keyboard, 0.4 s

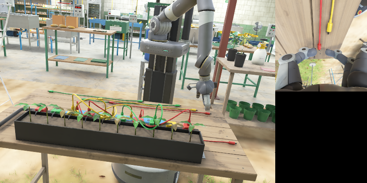R 449 525 1278, 23 97 6, 9 -9 99, 25, tips 0 -25 158, 30 125 157, 0 23 160, -30 123 158. Base. Camera 572, 3 34 94, 100 -9 0

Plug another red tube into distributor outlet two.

> f33
